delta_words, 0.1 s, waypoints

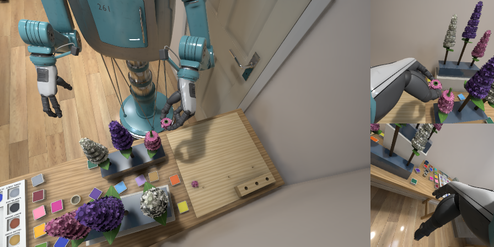R -387 590 363, 0 100 0, -7 0 -100, 96, tips 15 -12 123, 21 106 124, 4 106 125. L -7 488 245, -58 71 -40, -56 0 83, 14, tips 15 -27 124, 16 -67 125, 7 -45 62. Base. Camera 761, 9 89 44, 100 -10 0

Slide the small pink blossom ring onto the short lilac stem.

R right 0 L left 11 up 9 near 2 cw 3 close 14t501488497i501511497m500500500 B500500500
